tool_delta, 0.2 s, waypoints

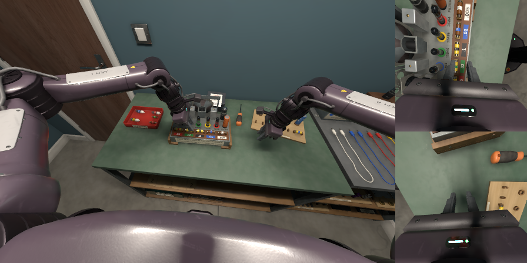R 299 516 365, -15 98 14, 26 -10 96, 25. L -31 474 393, 35 94 3, -10 6 -99, 27. Base. Camera 613, 0 80 60, 100 0 0

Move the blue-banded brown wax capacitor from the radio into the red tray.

R453524500498498502500 L538494508497500499500 B500500500
